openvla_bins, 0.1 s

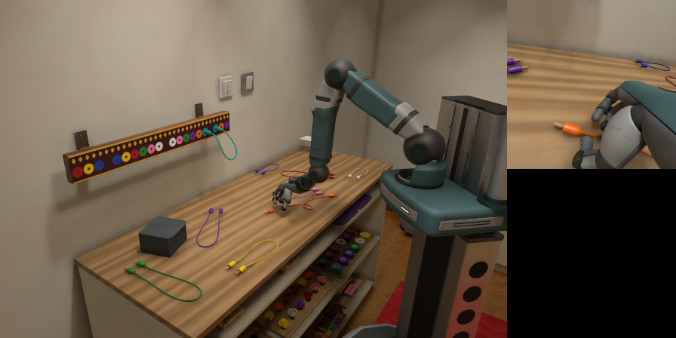R 91 152 1479, -44 88 17, -37 -35 86, 16, tips 17 25 106, 17 69 108, 7 44 74. Base. Camera 1506, 0 -93 -37

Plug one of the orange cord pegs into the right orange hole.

122 129 126 128 127 129 32 128 130 127 128 126 127 128 128 128 128 128 128
